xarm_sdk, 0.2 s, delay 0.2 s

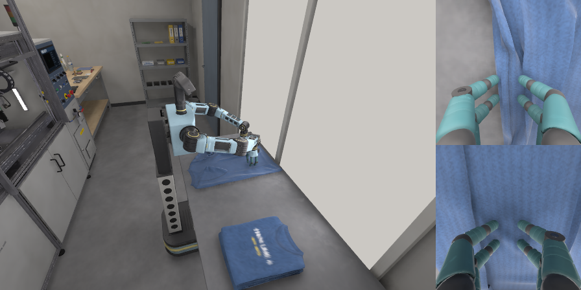R 542 -70 837, 0 0 -100, 2 100 0, 30, tips 19 -23 131, 19 23 131, -19 23 131, -19 -23 131. L 545 122 836, 0 0 -100, -2 -100 0, 29, tips 19 23 131, 19 -23 131, -19 -23 131, -19 23 131. Base. Camera -56 -1149 1810, 24 80 -56, 96 -28 1
right.set_servo_cartesian([541.6, -69.7, 836.6, -180.0, 0.0, 179.0])
right.set_gripper_position(225)
right.move_thumb(18.7, -23.2, 131.0)
right.move_index(18.6, 22.5, 131.3)
right.move_middle(-18.6, 22.7, 131.3)
right.move_ring(-18.6, -23.0, 131.4)
left.set_servo_cartesian([544.7, 121.9, 836.5, 179.9, 0.0, -0.9])
left.set_gripper_position(224)
left.move_thumb(18.7, 23.1, 130.8)
left.move_index(18.6, -22.6, 131.3)
left.move_middle(-18.6, -22.9, 131.1)
left.move_ring(-18.6, 23.4, 130.9)
base.move(0.0, 0.0, 0.0)

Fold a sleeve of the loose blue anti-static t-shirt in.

right.set_servo_cartesian([541.7, -69.8, 834.8, -179.9, 0.0, 178.9])
right.set_gripper_position(241)
right.move_thumb(18.7, -23.7, 131.1)
right.move_index(18.6, 24.6, 131.3)
right.move_middle(-18.6, 23.6, 131.7)
right.move_ring(-18.6, -23.0, 131.8)
left.set_servo_cartesian([545.4, 137.6, 836.0, 180.0, 0.1, -0.9])
left.set_gripper_position(227)
left.move_thumb(18.7, 23.5, 131.1)
left.move_index(18.6, -22.8, 131.3)
left.move_middle(-18.6, -23.1, 131.1)
left.move_ring(-18.6, 23.2, 130.9)
